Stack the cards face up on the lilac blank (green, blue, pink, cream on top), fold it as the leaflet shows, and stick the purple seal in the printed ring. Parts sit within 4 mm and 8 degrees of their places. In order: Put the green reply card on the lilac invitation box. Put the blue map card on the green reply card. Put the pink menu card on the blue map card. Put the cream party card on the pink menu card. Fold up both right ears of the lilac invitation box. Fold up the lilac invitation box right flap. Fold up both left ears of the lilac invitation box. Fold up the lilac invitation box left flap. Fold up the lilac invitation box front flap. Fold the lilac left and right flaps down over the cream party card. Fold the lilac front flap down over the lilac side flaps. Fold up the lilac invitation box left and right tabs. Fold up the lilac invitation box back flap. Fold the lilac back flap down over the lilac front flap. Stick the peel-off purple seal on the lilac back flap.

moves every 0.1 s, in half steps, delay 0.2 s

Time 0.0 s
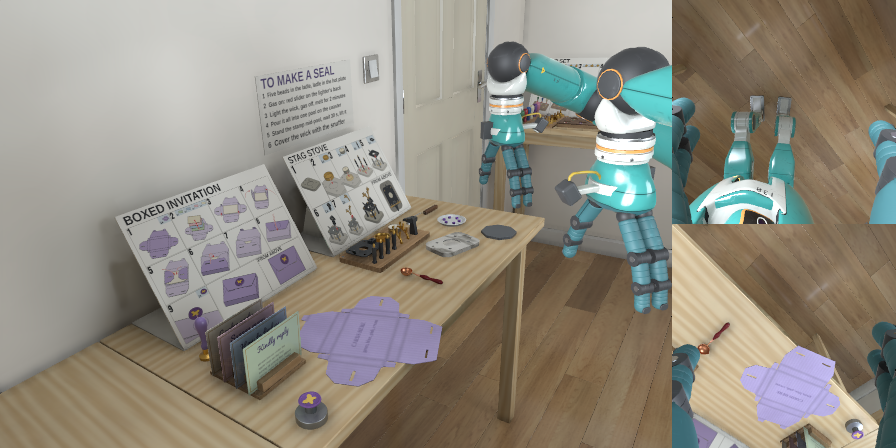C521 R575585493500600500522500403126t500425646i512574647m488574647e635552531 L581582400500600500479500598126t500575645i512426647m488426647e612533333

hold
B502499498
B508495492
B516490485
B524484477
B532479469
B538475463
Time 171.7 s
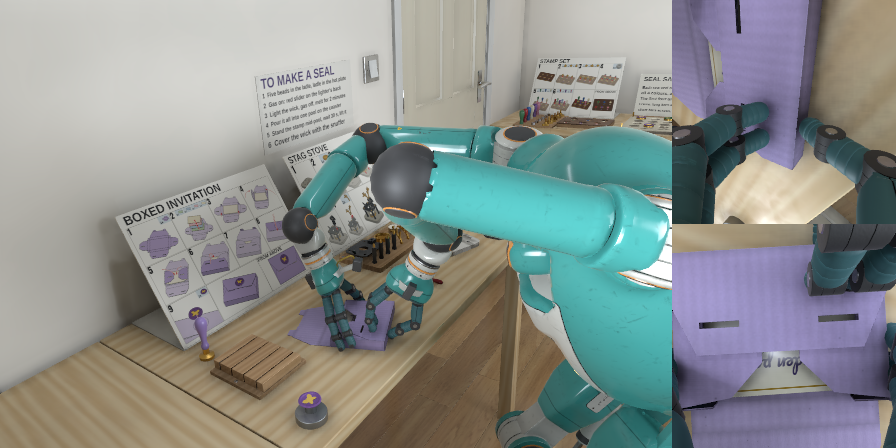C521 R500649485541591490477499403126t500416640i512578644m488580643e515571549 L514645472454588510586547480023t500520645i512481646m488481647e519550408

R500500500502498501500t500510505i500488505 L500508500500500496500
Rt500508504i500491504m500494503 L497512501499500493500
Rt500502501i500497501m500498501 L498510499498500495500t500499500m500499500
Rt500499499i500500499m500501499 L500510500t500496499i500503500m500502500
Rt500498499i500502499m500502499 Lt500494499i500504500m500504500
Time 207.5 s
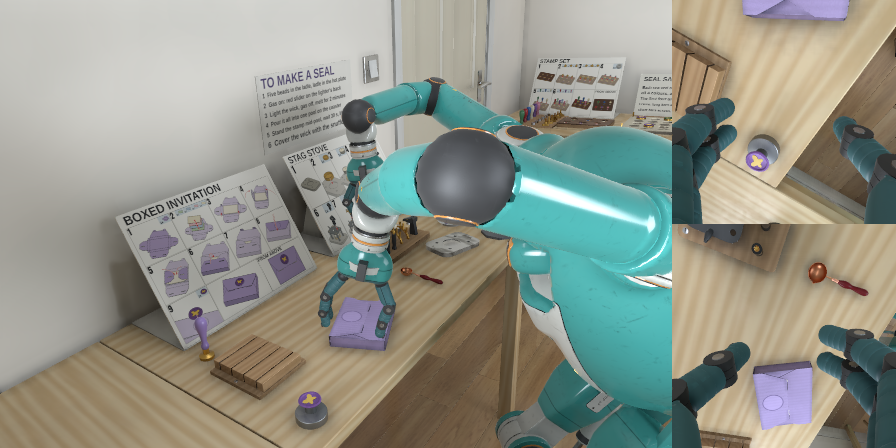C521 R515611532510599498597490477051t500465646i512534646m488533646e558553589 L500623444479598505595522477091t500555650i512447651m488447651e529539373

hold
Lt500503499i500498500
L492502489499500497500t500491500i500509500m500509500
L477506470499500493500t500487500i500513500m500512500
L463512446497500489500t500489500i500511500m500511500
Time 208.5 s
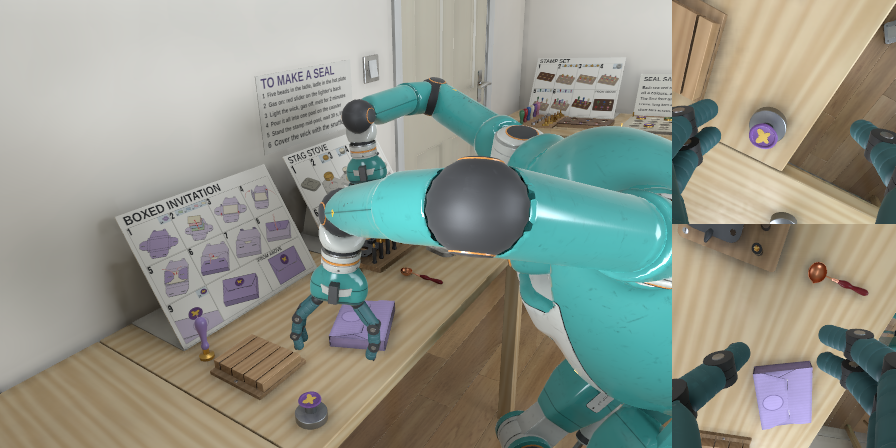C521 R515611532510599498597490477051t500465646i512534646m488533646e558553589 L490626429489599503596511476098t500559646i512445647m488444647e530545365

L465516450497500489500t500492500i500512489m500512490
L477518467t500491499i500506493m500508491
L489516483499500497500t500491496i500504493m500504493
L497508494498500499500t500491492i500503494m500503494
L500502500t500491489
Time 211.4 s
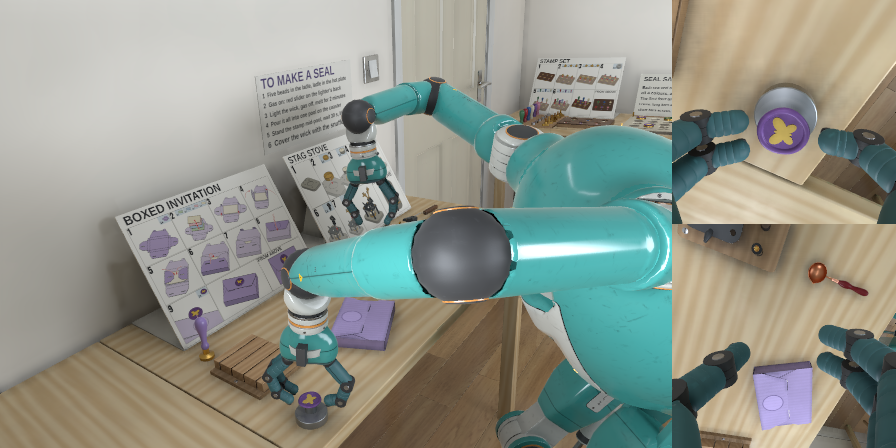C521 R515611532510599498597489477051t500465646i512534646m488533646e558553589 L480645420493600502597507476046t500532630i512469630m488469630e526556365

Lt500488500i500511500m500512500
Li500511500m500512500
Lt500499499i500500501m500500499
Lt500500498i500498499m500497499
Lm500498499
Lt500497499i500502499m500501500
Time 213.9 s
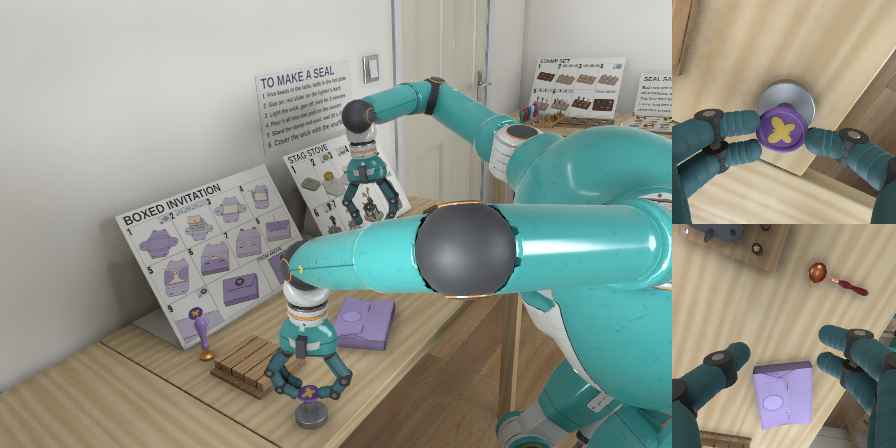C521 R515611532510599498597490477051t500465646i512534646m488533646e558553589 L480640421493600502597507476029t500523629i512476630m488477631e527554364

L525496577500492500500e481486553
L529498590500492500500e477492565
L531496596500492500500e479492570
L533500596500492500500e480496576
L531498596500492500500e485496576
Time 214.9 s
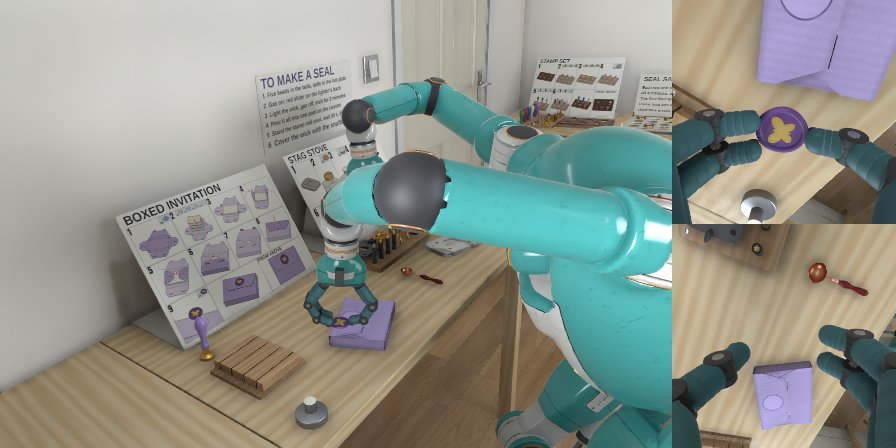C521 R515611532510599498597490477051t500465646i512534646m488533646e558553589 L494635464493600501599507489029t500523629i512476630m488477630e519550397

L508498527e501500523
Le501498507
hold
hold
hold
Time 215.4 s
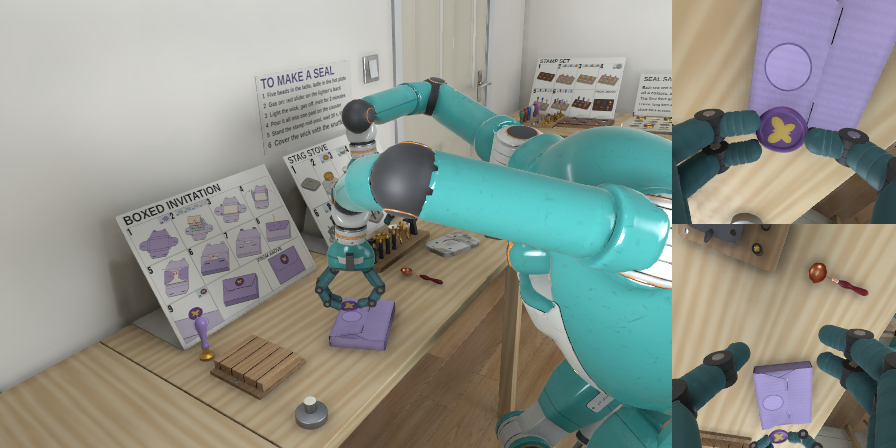C521 R515610532510599498597490477051t500465646i512534646m488533646e558553589 L498635476493600501599507492029t500523629i512476630m488477630e519550407

hold
L502518522
L503536542499502497500
L502542544498502495500
L501536532
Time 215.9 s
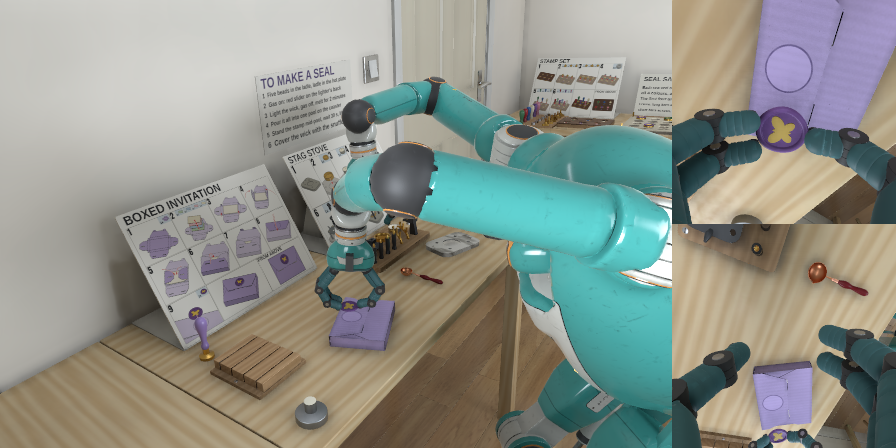C521 R515611532510599498597490477051t500465646i512534646m488533646e558553589 L498637477493600501599507492029t500523629i512476630m488477630e519551409

L502530517
L501524507500500500500
L499516502
L500510500
hold
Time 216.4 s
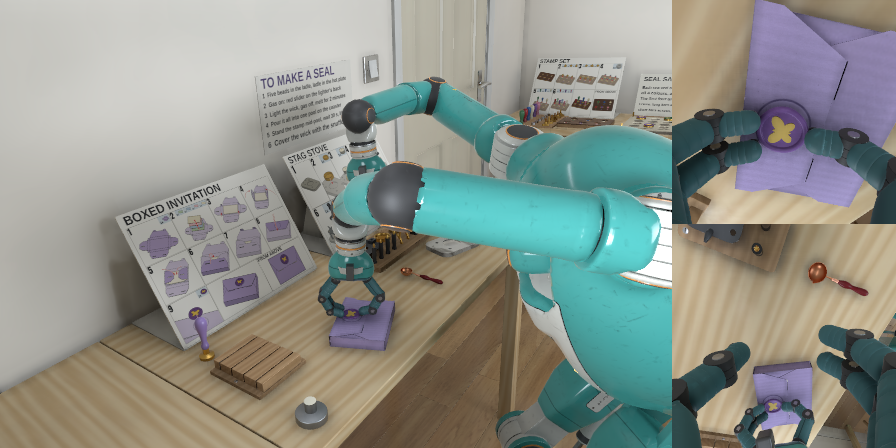C521 R515611532510599498597490477051t500465646i512534646m488533646e558553589 L499646485496600500600504491029t500523629i512476630m488477630e518559417

L501506498
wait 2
L498502499t500498499i500503499
L498500499t500499500i500501500m500501500
Lt500501500i500499500m500499500
Lt500502500i500497500m500497500
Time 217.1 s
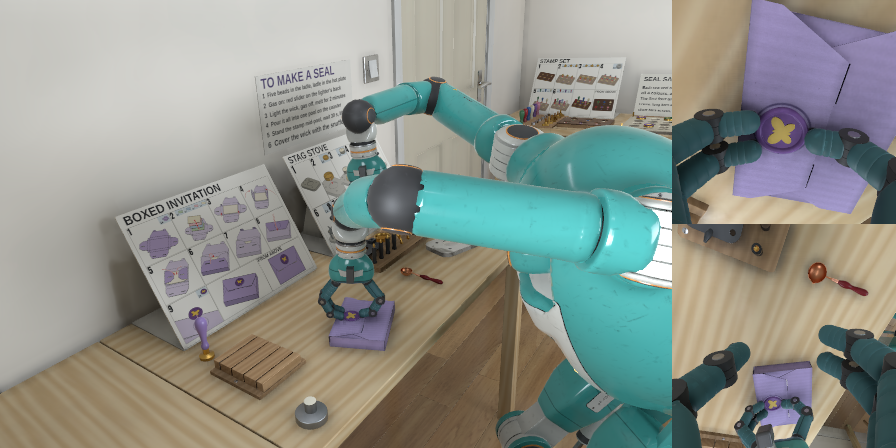C521 R515611532510599498597490477051t500465646i512534646m488533646e558553589 L499647485496600500600504491029t500523629i512476630m488477630e518560417

Lt500503500
L500498500t500502500i500499500
L500492500
L498488499501500503500t500501500
L484486501502500510500t500502500
L471488503501500516500
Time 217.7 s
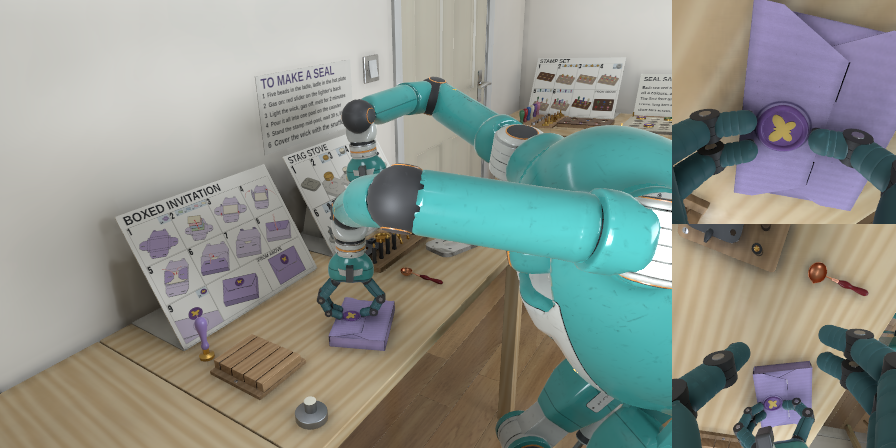C521 R515611532510599498597490477051t500465646i512534646m488533646e558553589 L499646485496600500600504491034t500525629i512474630m488474630e518560417

L470496505501500512500
L480504503
L488510501
L496512500
L500512500e502498505
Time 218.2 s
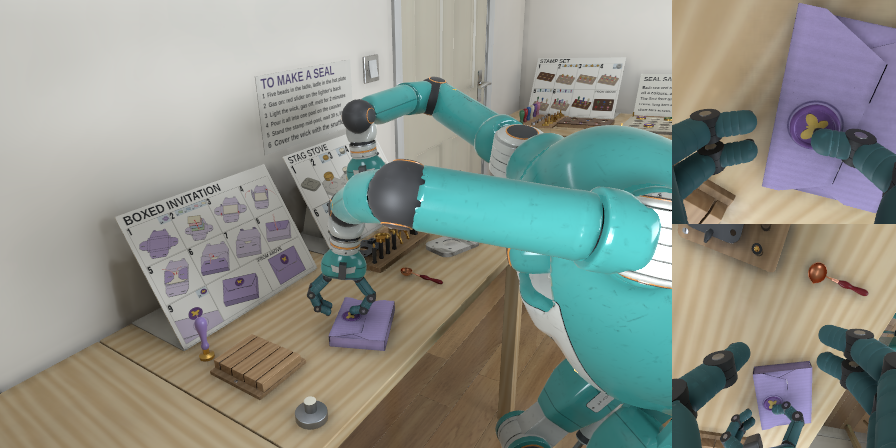C521 R515611532510599498597490477051t500465646i512534646m488533646e558553589 L492645485488599501599512491036t500527629i512474630m488474630e518559418

L500508500t500501501e502496505
L500508500t500501502e501500503
Le500502500
Lt500502503
hold
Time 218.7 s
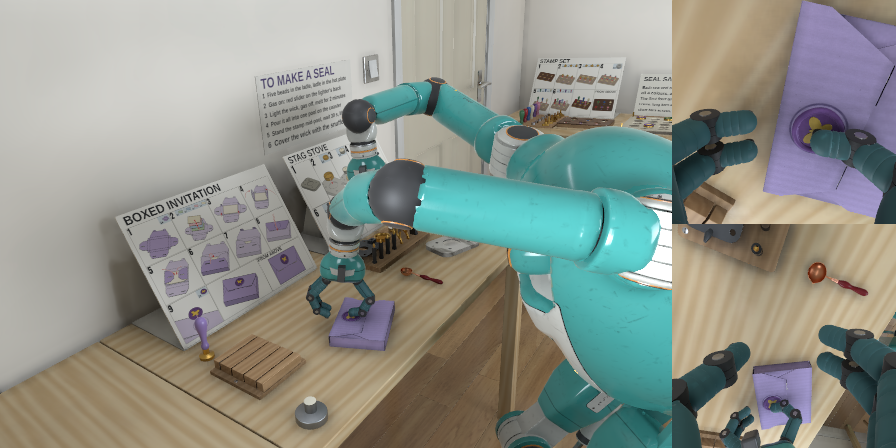C521 R515610532510599498597490477051t500465646i512534646m488533646e558553589 L492646485488599501599512491036t500527628i512474630m488474630e519558418

L500506500t500502503
L500494500t500502504
L502480501t500507504i500495500m500495500
L512460504501500498500t500512505i500492503m500492503
L524442506500500496500t500507502
L532428508497500492500t500502500
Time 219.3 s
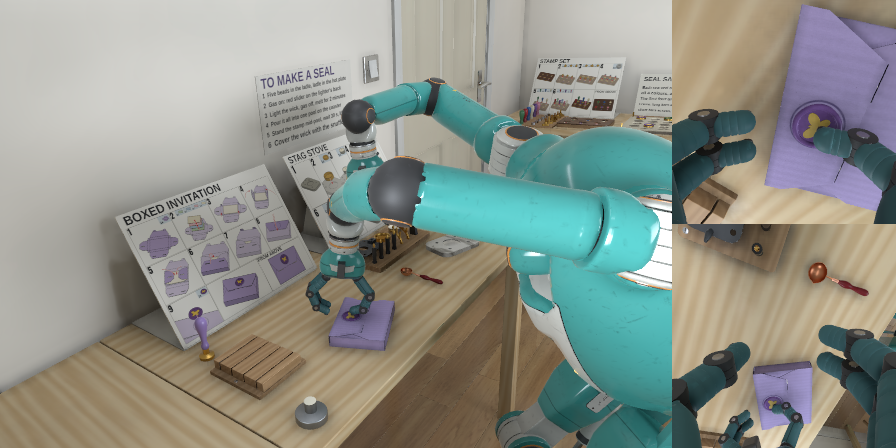C521 R515611532510599498597489477051t500465646i512534646m488533646e558553589 L493643485488599501599512491042t500531632i512472630m488472630e519557418

L536422510498500490500
L533420511498500490500t500499499e513458500
L531426510498500490500e515460501
L527440510500500491500
L520460506499500493500
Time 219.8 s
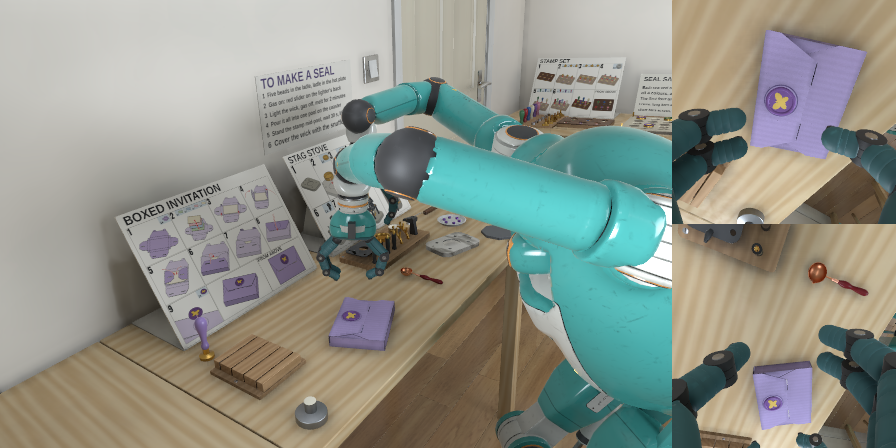C521 R515610532510599498597490477051t500465646i512534646m488533646e558553589 L501622488496600500600504491052t500535632i512466633m488467633e521547417

L508478502
hold
L500500500
hold
hold
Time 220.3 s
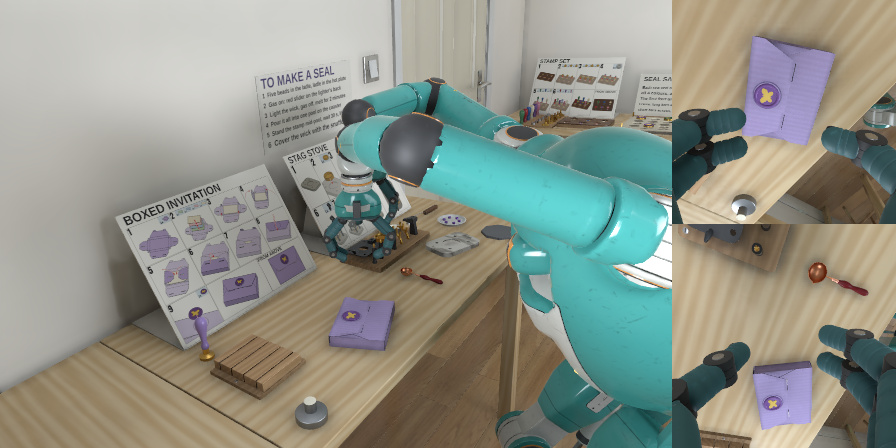C521 R515611532510599498597490477051t500465646i512534646m488533646e558553589 L505615489500600500600500491052t500535632i512466633m488467633e523543417

hold
hold
hold
hold
hold
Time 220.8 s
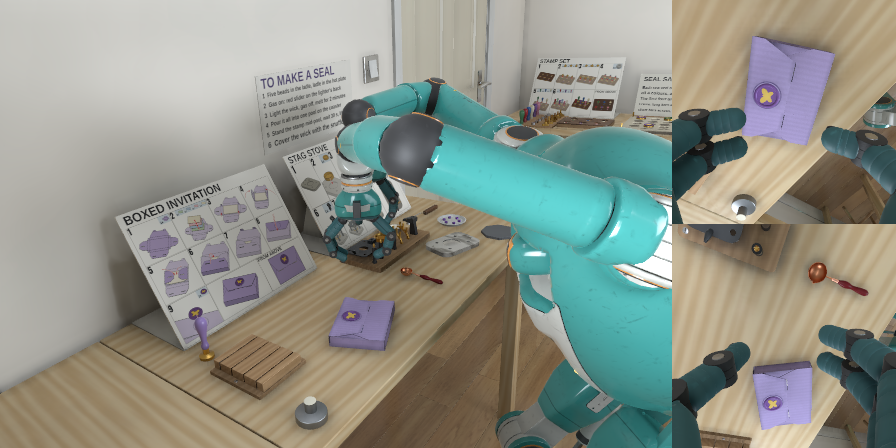C521 R515611532510599498597490477051t500465646i512534646m488533646e558553589 L505615489500600500600500491052t500535632i512466633m488467633e523543417

done
